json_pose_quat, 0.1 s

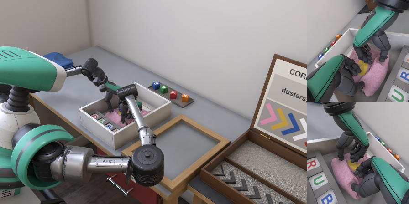R 521 -65 46, -13 12 -98, 85 52 -5, 23, tips 15 28 125, 21 65 125, 3 67 126, -13 67 122, -29 69 110. L 533 8 47, -13 -12 -98, -87 48 5, 24, tips 15 -27 124, 21 -67 126, 4 -65 125, -13 -67 122, -28 -68 110. Base. Camera -164 -936 873, 58 59 -56, 72 -69 2
{"right": {"position": [0.521, -0.065, 0.046], "rotation": [0.088, -0.487, -0.869, -0.022], "gripper": 0.023, "thumb": [0.015, 0.028, 0.125], "index": [0.021, 0.065, 0.125], "middle": [0.003, 0.067, 0.126], "ring": [-0.013, 0.067, 0.122], "little": [-0.029, 0.069, 0.110]}, "left": {"position": [0.533, 0.008, 0.047], "rotation": [0.085, 0.508, -0.857, 0.018], "gripper": 0.024, "thumb": [0.015, -0.027, 0.124], "index": [0.021, -0.067, 0.126], "middle": [0.004, -0.065, 0.125], "ring": [-0.013, -0.067, 0.122], "little": [-0.028, -0.068, 0.110]}, "base": [0.000, 0.000, 0.000]}

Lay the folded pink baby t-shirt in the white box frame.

{"right": {"position": [0.522, -0.065, 0.048], "gripper": 0.034, "thumb": [0.015, 0.023, 0.125], "index": [0.021, 0.071, 0.125], "middle": [0.004, 0.072, 0.125], "ring": [-0.013, 0.071, 0.122], "little": [-0.028, 0.074, 0.109]}, "left": {"position": [0.534, 0.008, 0.049], "gripper": 0.034, "thumb": [0.015, -0.022, 0.124], "index": [0.021, -0.071, 0.125], "middle": [0.004, -0.071, 0.126], "ring": [-0.013, -0.071, 0.122], "little": [-0.028, -0.073, 0.109]}}
